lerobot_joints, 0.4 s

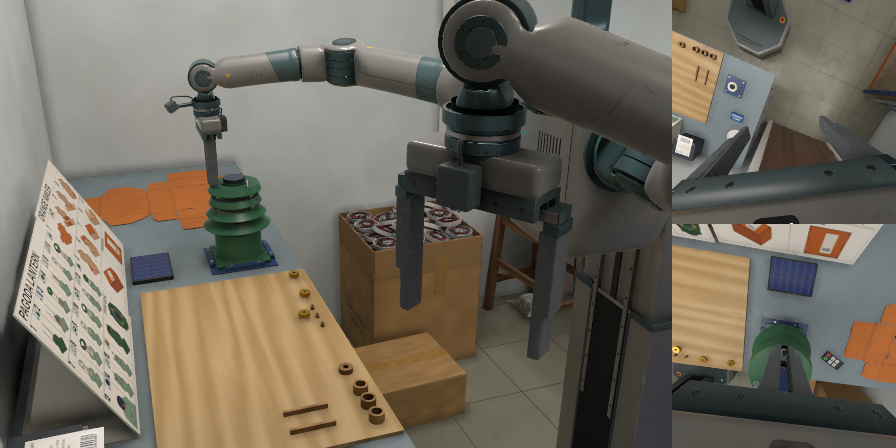R joints 99 64 -106 59 -83 86 -8, 616 -681 224, 0 0 -100, 4 -100 0, 11. L joints 126 72 -100 106 -72 110 -111, 478 477 438, 0 0 -100, -54 84 0, 128. Torso joints 764. Base. Camera 748 1001 770, -24 -90 -38, -96 27 -2
{"right_j1.pos": 99.2, "right_j2.pos": 64.5, "right_j3.pos": -105.5, "right_j4.pos": 59.2, "right_j5.pos": -83.1, "right_j6.pos": 85.8, "right_j7.pos": -8.2, "right_grip.pos": 8, "left_j1.pos": 126.2, "left_j2.pos": 72.3, "left_j3.pos": -99.5, "left_j4.pos": 106.4, "left_j5.pos": -72.1, "left_j6.pos": 110.3, "left_j7.pos": -110.6, "left_grip.pos": 100, "t1.pos": 764.0, "forward.pos": 0.0, "left.pos": 0.0, "turn_left.pos": 0.0}

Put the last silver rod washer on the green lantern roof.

{"right_j1.pos": 99.0, "right_j2.pos": 64.6, "right_j3.pos": -105.5, "right_j4.pos": 59.5, "right_j5.pos": -83.0, "right_j6.pos": 85.5, "right_j7.pos": -8.1, "right_grip.pos": 7, "left_j1.pos": 126.2, "left_j2.pos": 72.3, "left_j3.pos": -99.5, "left_j4.pos": 106.4, "left_j5.pos": -72.1, "left_j6.pos": 110.3, "left_j7.pos": -110.5, "left_grip.pos": 100, "t1.pos": 764.0, "forward.pos": 0.0, "left.pos": 0.1, "turn_left.pos": 0.0}
